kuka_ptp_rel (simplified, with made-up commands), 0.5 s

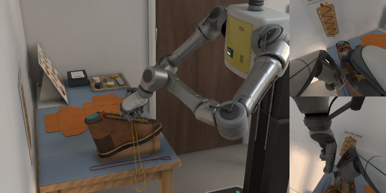R joints 39 25 -64 113 -12 -71 88, 619 46 227, 39 36 -85, 91 0 42, 4, tips 17 36 122, 19 66 124, 7 47 80, -11 43 71. L joints 48 41 -53 115 43 -78 81, 625 72 212, -18 -32 -93, -98 -1 19, 0, tips 19 -45 123, 20 -58 125, 7 -48 68, -11 -46 60. Torso joints 831. Base. Camera 941 1406 935, -24 -88 -41, -96 27 -2

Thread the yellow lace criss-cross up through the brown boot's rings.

R: GRIP(4.3)
L: PTP_REL {A1 -0.08, A2 0.18, A3 0.09, A4 0.00, A5 0.10, A6 0.12, A7 -0.15}
